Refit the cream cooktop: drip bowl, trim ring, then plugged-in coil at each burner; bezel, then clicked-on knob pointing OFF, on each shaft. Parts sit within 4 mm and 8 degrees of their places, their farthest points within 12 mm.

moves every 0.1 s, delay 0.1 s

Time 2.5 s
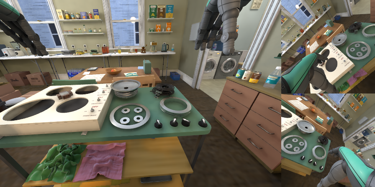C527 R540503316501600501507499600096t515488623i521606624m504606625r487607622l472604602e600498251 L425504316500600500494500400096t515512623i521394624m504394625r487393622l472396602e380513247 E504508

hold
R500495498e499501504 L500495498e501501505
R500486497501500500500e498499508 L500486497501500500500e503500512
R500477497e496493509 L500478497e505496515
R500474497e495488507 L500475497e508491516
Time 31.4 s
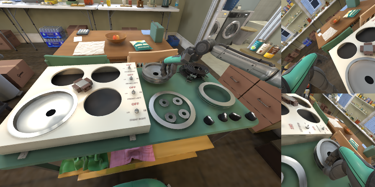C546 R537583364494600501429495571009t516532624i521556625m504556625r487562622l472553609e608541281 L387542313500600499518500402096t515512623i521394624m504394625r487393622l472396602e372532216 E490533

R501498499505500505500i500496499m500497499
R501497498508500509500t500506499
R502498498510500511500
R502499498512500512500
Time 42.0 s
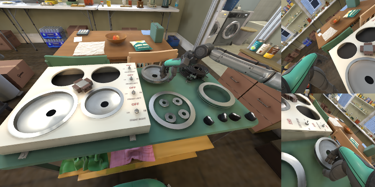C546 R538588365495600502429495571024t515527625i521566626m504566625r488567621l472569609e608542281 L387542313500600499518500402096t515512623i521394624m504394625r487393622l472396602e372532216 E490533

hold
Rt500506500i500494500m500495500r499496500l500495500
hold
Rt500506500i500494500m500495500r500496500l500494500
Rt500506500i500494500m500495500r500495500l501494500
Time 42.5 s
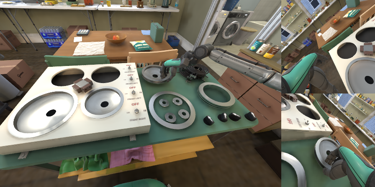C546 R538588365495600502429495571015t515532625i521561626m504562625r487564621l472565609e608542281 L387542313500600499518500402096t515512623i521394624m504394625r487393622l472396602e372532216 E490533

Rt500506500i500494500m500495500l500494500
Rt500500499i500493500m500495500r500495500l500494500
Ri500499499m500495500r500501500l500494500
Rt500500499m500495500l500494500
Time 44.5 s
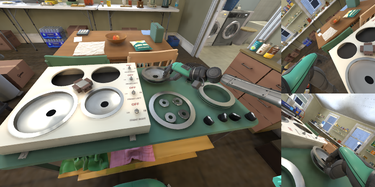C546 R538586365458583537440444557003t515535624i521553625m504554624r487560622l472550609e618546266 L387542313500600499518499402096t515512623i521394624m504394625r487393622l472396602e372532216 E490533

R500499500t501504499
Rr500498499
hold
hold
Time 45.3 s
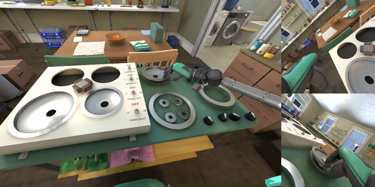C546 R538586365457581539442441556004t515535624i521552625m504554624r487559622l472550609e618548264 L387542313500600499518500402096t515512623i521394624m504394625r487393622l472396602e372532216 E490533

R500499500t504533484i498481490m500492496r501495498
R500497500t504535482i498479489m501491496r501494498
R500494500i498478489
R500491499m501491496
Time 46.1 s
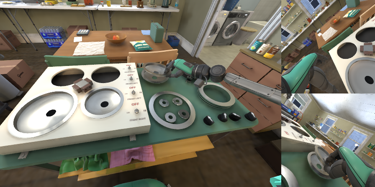C546 R538580365456581539442441556000t516539623i521552625m504552624r487557621l472550609e619546264 L387542313500600499518500402096t515512623i521394624m504394625r487393622l472396602e372532216 E490533

R481469498500496499500e497489509
R467471496499493499500
R456475495500491498500
R450483495500490498500
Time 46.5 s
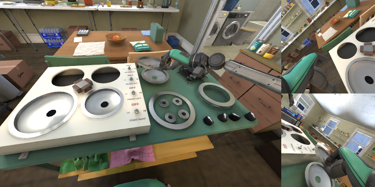C546 R527568364455582535437443552000t516539623i521552625m504552624r487556621l472550609e617542269 L387543313500600500518500402096t515512623i521394624m504394625r487393622l472396602e372532216 E490533

R448486496500490498500t502532484
R447490495500490498500e475501531
R447492494500489498500e472500531
R447494495500489498500e469502529
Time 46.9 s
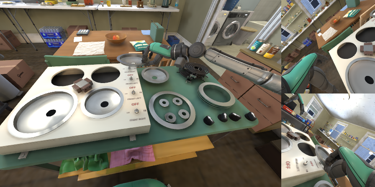C546 R504563362453584528427445542000t516539623i521552625m504552624r487556621l472550609e607543281 L387542313500600499518499402096t515512623i521394624m504394625r487393622l472396602e372532216 E490533

R447495495500489498500e465502528
R447498495501490498500
R447499495501490498500
R446500495501489498500
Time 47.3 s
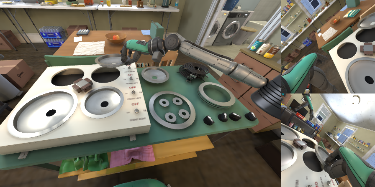C546 R481562360452586520419448529000t516539623i521552625m504552624r487556621l472550609e592544294 L387542313500600499518500402096t515512623i521394624m504394625r487393622l472396602e372532216 E490533

R446500495501489498500t502531484i498476487m500491494e454500519
R447501494501490499500e452499516
R447501495501490499500e449500512
R447504495501490498500e445501508
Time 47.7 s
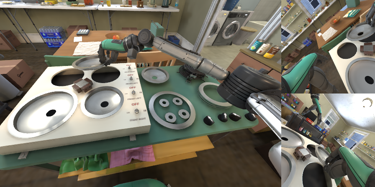C546 R457563357453587512414451515000t516539623i521552625m503551624r487556621l472550609e572545302 L387542313500600499518500402096t515512623i521394624m504394625r487393622l472396602e372532216 E490533

R448505495501490498500e442500504
R452505496501491499500e445498499
R460505496501492499500t501531484
R472506497501495500500
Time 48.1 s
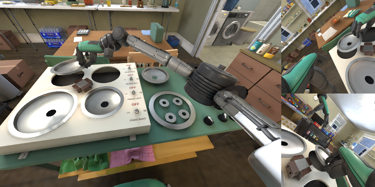C546 R435565355454589506411454501000t516539623i521552625m503551623r487556621l472550609e547544304 L387543313500600499518499402096t515512623i521394624m504394625r487393622l472396602e372532216 E490533

R483506498501497500500
R493504500
R498500500
hold
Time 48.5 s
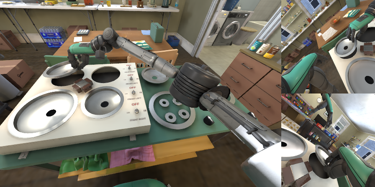C546 R428568354455589504411455497000t516539623i521552625m503551624r487556621l472550609e535544302 L387543313500600499518500402096t515512623i521394624m504394625r487393622l472396602e372532216 E490533

hold
Rt500530485m502491495
hold
R500505499502500501500
R499513499506500503500
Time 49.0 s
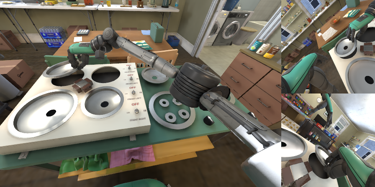C546 R428568354454589505411454497000t516539623i521552625m503551624r487556621l472550609e535544302 L387543313500600499518500402096t515512623i521394624m504394625r487393622l472396602e372532216 E490533

R499518499506500503500
R500519500
R500516500501500501500
R500512499
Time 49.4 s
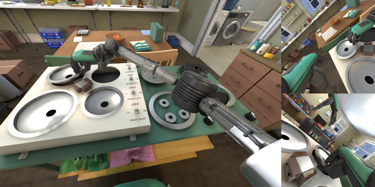C546 R428576354452587510412452494000t515539623i521552625m503551624r487556621l472550609e537549301 L387543313500600499518499402096t515512623i521394624m504394625r487393622l472396602e372532216 E490533

R501507499
R501502500
hold
Rt499530485i498475487m502490494
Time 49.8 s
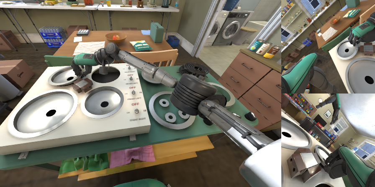C546 R428578354451587511413452494000t515539623i521552625m503551624r487556621l472550609e537552301 L387542313500600499518500402096t515512623i521394624m504394625r487393622l472396602e372532216 E490533

Rt499528487i498477488
R500499500t499514495i499488495m501495498r500498499
Rt501500500i500501500m499500500r500501500
R500499500t500499500m499501500l500501500
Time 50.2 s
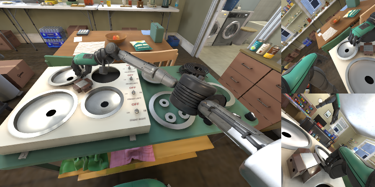C546 R428578354451587511413452494000t515538623i521552625m504552624r487557621l472550609e537552301 L387543313500600499518500402096t515512623i521394624m504394625r487393622l472396602e372532216 E490533

Rt500499500i500502500m499502500r500502500l500502500
Rt500498499i500501499m500502499r500502500l500503500
Rt500497499i500502499m500503499r500503500l500504500
Rt500490500i500512499m500511500r500509500l500514500
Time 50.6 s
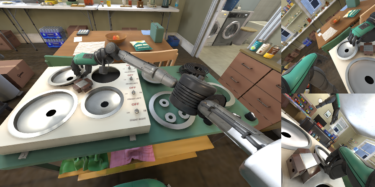C546 R428578354451587511413452494004t516536623i521555625m503555624r487559621l472553609e536551301 L387543313500600499518499402096t515512623i521394624m504394625r487393622l472396602e372532216 E490533

Rt500487501i500513500m501511501r500508500l500515500
Rt499486502i500509501r500505500l500511500
Rt499487502l500506500
R501501500t499488502
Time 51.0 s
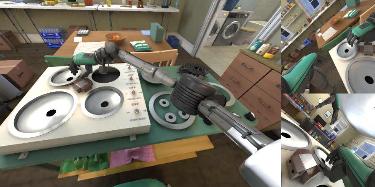C546 R428578354451587511413452494022t515530623i521567625m504565625r487567621l472567610e536551301 L387542313500600500518500402096t515512623i521394624m504394625r487393622l472396602e372532216 E490533

R501501500t500488503i500499500m500501501
R501501501
R502501501t500489502
R502501500
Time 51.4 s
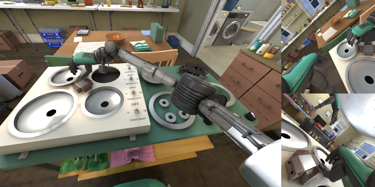C546 R428577354451587511413452494025t515526624i521566626m504567626r487567621l472569610e536551301 L387543313500600500518500402096t515512623i521394624m504394625r487393622l472396602e372532216 E490533

R503501500
R504500500
R505500500
R505500500
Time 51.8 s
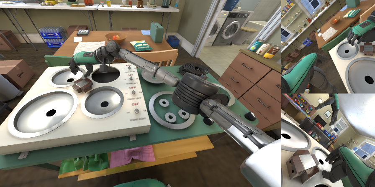C546 R429576354451587511413452494029t515522625i521566626m504567626r487567621l472569610e538551301 L387543313500600499518500402096t515512623i521394624m504394625r487393622l472396602e372532216 E490533

R505500499t501495501
R504496499t501497501
R502489500t501498501e503491503
R508482500500501500500t500502500
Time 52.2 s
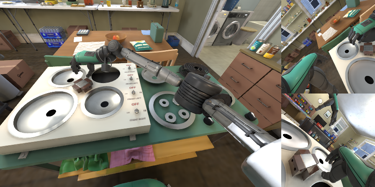C546 R431575354451587511413452494033t515518626i521566626m504567626r487567621l472569610e540551302 L387542313500600499518499402096t515512623i521394624m504394625r487393622l472396602e372532216 E490533

R521478501499503500500t500508499
R535481502498505501500t500508499
R547487504498507501500
R554494504498508501500e556500497
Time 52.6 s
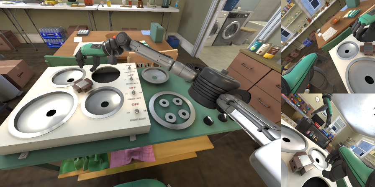C546 R442567355451587512413451500026t515525625i521566626m504567626r487567621l472569610e551548304 L387543313500600500518500402096t515512623i521394624m504394625r487393622l472396602e372532216 E490533

R555498504498509502500e556500493
R555500504498509502500e552502488
R555502504498508502500e548503484
R555503505498508502500e545502481
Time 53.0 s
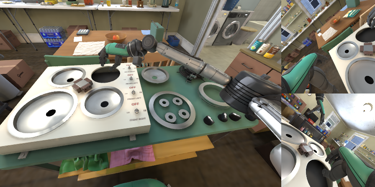C546 R466566357451585517415449513025t515527625i521566626m504567626r487567621l472569610e575548301 L387542313500600500518500402096t515512623i521394624m504394625r487393622l472396602e372532216 E490533

R555506505498509502500e542502479
R554506505498509502500e540502477
R554506504498508502500e536501475
R554507504498508502500
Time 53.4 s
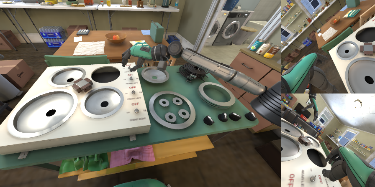C546 R490568359451584522420446525025t515527625i521566626m504567626r487567621l472569610e594548291 L387542313500600499518499402096t515512623i521394624m504394625r487393622l472396602e372532216 E490533

R554507505499509502500
R554511504499509501500
R554511505499508502500
R553512505498508502500e522496473
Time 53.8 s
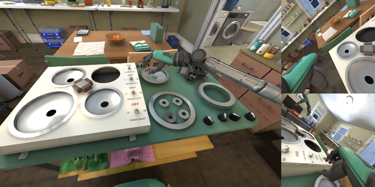C546 R514572361451583527425444536025t515527625i521566626m504567626r487567621l472569610e608549279 L387543313500600499518500402096t515512623i521394624m504394625r487393622l472396602e372532216 E490533

R553513505498509502500e520494474
R549514504499508502500e516495476
R544516503500507502500
R533515503500505502500
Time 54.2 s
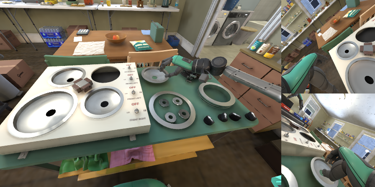C546 R536578363452582532432442546025t515527625i521566626m504567626r487567621l472569610e617548267 L387542313500600500518500402096t515512623i521394624m504394625r487393622l472396602e372532216 E490533

R520515502499503501500
R510510501
R504504500500501500500
hold
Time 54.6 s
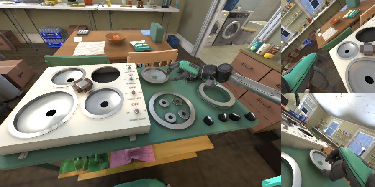C546 R544583364452581533435442549025t515527625i521566626m504567626r487567621l472569610e619548263 L387543313500600499518499402096t515512623i521394624m504394625r487393622l472396602e372532216 E490533

hold
R499499500
hold
R499501501
R497509502500500499500
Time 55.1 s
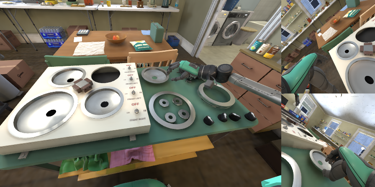C546 R544583364452581533435442549025t515527625i521566626m504567626r487567621l472569610e619548263 L387543313500600499518500402096t515512623i521394624m504394625r487393622l472396602e372532216 E490533

R495516504499500498500
R492518506
R491515507
R493512505
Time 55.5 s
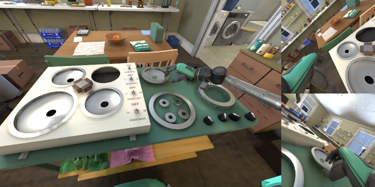C546 R542589366453582533434443550025t515527625i521566626m504567626r487567621l472569610e617551266 L387542313500600499518500402096t515512623i521394624m504394625r487393622l472396602e372532216 E490533

R495509503
R497505501
hold
hold
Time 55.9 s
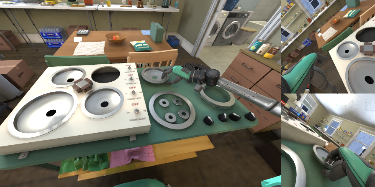C546 R540593368454582533434443550025t515527625i521566626m504567626r487567621l472569610e615554268 L387542313500600499518500402096t515512623i521394624m504394625r487393622l472396602e372532216 E490533

R500499500t500504500i500496500m500496500r501498500l500496500
Rt500506500i500494500m500494500r501496500l500494500
hold
Rt500506500i500494500m500494500r500496500l500494500
Rt500505500i500494500m500494500r500496500l500494500
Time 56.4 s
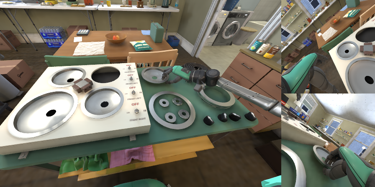C546 R539593368454582533434443550015t515532625i521561626m504562626r488563621l472564610e615554268 L387543313500600499518500402096t515512623i521394624m504394625r487393622l472396602e372532216 E490533

Rt500505500i500494500m500494500r500496500l500494500
Rt500506500i500494500m500494500r500496500l500494500
Rt500501499i500495499r500501500l500494500
Rt501517494i499491496m501496498r500499500l500495500
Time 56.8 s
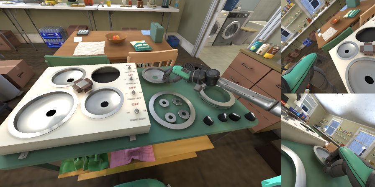C546 R539593368454582533434443550004t516536625i521556626m504555626r488560621l472557610e615554268 L387543313500600499518500402096t515512623i521394624m504394625r487393622l472396602e372532216 E490533

Rt503531485i499484492m501493495r500497499
Rt505540478i499480490m501491494r500495498l501497499
R500497500t504537479i499480490
R500494500501500501500t504535480i498478489m500489494r501496498l501497499
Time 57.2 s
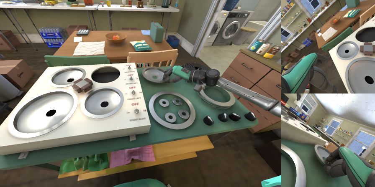C546 R539593368454582533434443550000t516540624i521555625m504554625r488559621l472552610e615554268 L387543313500600499518499402096t515512623i521394624m504394625r487393622l472396602e372532216 E490533

R500491499t503534481i500476488
R500488499m501489494
R501484500r500498499
R500481500
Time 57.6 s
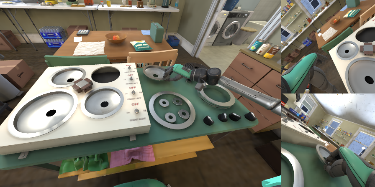C546 R539589367453582533435443550000t517541623i520555625m503553625r488558620l473550609e615553267 L387542313500600499518500402096t515512623i521394624m504394625r487393622l472396602e372532216 E490533

R496473499501499500500e503487502
R490466498501498500500
R478462496500496499500t501533481l499500500
R466464495499494498500
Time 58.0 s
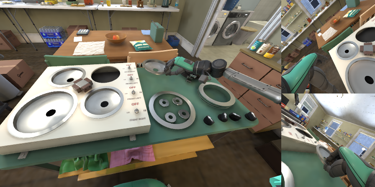C546 R538578367453582533434442548000t518541623i520555625m504553625r488558620l473550609e616548268 L387542313500600499518499402096t515512623i521394624m504394625r487393622l472396602e372532216 E490533

R457470494500493497500
R453478493500492497500
R450485492500491497500e480497526
R449490492500491496500
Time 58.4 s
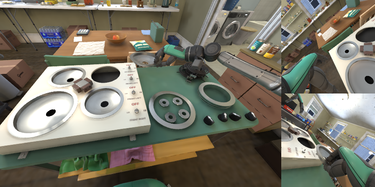C546 R520565365453584528427446542000t517541623i520555625m504553625r488558620l472550609e611546276 L387542313500600499518500402096t515512623i521394624m504394625r487393622l472396602e372532216 E490533

R448493492500492496500t500533482l501500500
R448497492501492497500
R448500492501491497500e468500525
R449503492501491497500e466499524
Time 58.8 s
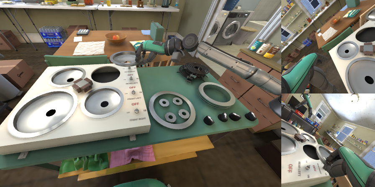C546 R497563361455587521419450532000t517541623i520555625m504554625r488558620l472550609e599545288 L387542313500600499518500402096t515512623i521394624m504394625r487393622l472396602e372532216 E490533

R454505493501492497500e468500520
R462507494501494498500e472502515
R473507496501496499500e480502509
R484507497500497500500t499532482l501499499
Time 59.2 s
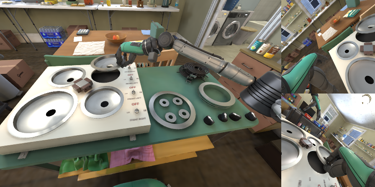C546 R477565358457589517414454521000t517541623i520555625m504554625r488558620l472550609e586545297 L387542313500600499518499402096t515512623i521394624m504394625r487393622l472396602e372532216 E490533

R494504498
hold
hold
R500499500
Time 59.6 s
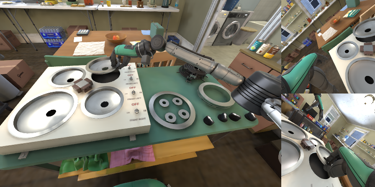C546 R473567357457589515413455519000t517541623i520555625m504554625r488558620l473550608e582546298 L387543313500600499518499402096t515512623i521394624m504394625r487393622l472396602e372532216 E490533

R500501500
R500509499500500499500
R500517498500500498500
R499521498500500498500t499532483l500500501
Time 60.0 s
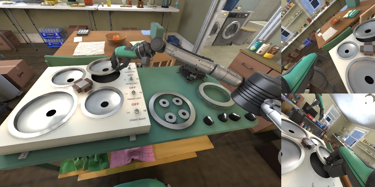C546 R473570357458589515412456519000t517541623i520555625m504554625r488558620l473550608e582547298 L387543313500600499518500402096t515512623i521394624m504394625r487393622l472396602e372532216 E490533

R500520499
R500515500
R501510500
R500504500
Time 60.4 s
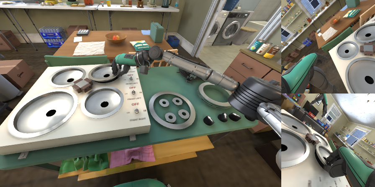C546 R473578357459590515412457519000t517541623i520555625m504554625r488558620l473550609e581550298 L387543313500600499518499402096t515512623i521394624m504394625r487393622l472396602e372532216 E490533

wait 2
Rt500530484
Rt498515494i500488496m500495498r500499500
Rt500499500i500500501m500501500r500501500
Ri500501500l500501500
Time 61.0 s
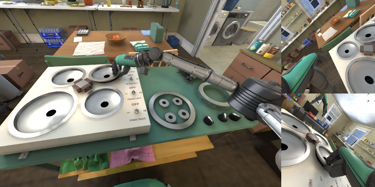C546 R473579357459590515412457519000t517541623i520555626m504554625r488559621l473550609e581551298 L387543313500600499518500402096t515512623i521394624m504394625r487393622l472396602e372532216 E490533

Rt500498500i499501499m500501499r500502500l499502500
Rt500498500i500501499m500502500r500502500
Rt500496500i500502499m500503499r500503500l500504500
Rt499488501i500508499m500510500r500509500l500513500
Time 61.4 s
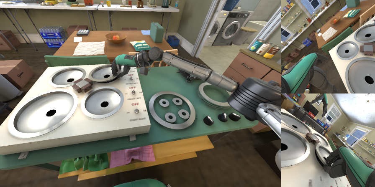C546 R473579357459590515412457519003t517540623i520559626m504557625r488561621l472552609e581551298 L387543313500600499518500402096t515512623i521394624m504394625r487393622l472396602e372532216 E490533

Rt498484502i500510499r500509501l500514500
Rt498482502i501507500r500506501l500509500
Rt498483502i501502500r500501500l500507500
Rt498484502r500498500
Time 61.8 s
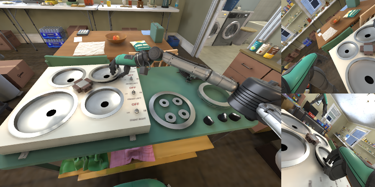C546 R473578357459590516412456519018t516534623i520568625m504566625r488570622l472565609e581551298 L387543313500600500518500402096t515512623i521394624m504394625r487393622l472396602e372532216 E490533

Rt498484502r500497500
R501503500t498484503
R501503500
R502502500t498485503
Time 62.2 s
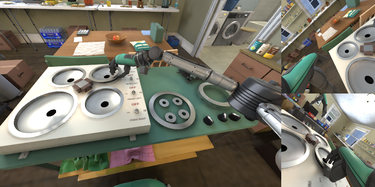C546 R472578357459590516412456519023t515529623i521567625m504566625r488567622l472569609e581551298 L387543313500600500518500402096t515512623i521394624m504394625r487393622l472396602e372532216 E490533

hold
R503502500t498486502
R503502500t499487501
R504502500t499488501
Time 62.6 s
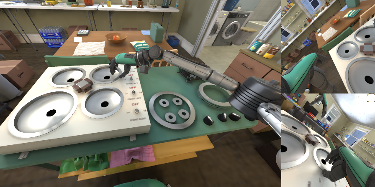C546 R473577357459590516412456519026t514526625i521567625m504566625r488567622l472569609e582550298 L387543313500600500518500402096t515512623i521394624m504394625r487393622l472396602e372532216 E490533

R505502499
R505502498t500491501
R505501497t500492501
R504497498t500494501
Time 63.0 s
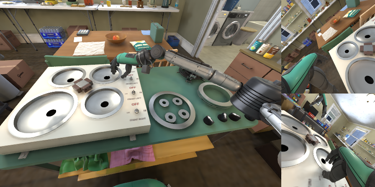C546 R474576356459590516412457519029t514522625i521567625m504566625r488567622l472569609e583550297 L387543313500600500518500402096t515512623i521394624m504394625r487393622l472396602e372532216 E490533

R502490499t501496501
R500480500t501499500e501488503
R500471500t501507499
R500471499t501509499
